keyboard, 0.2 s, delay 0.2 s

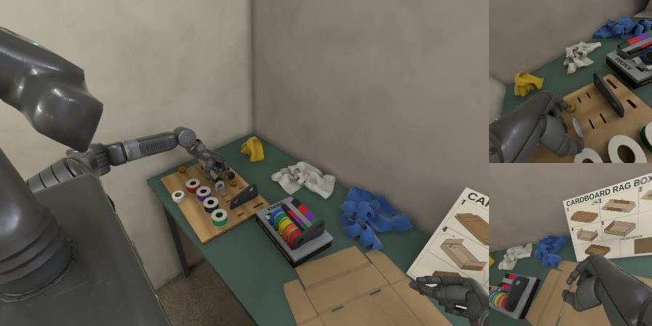R 355 531 275, -52 62 59, 84 26 47, 3, tips 15 33 124, 16 60 125, 6 44 74, -10 40 66, -21 39 60. L -121 657 778, 7 96 -26, -82 -10 -56, 38, tips 15 -10 125, 15 -83 126, 6 -43 74, -10 -40 66, -22 -39 60. Base. Camera 741, -2 60 80, 100 3 0

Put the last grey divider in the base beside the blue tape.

L> x4 thumb 0 -2 0 index 0 2 0 middle 0 0 1 little 1 0 0
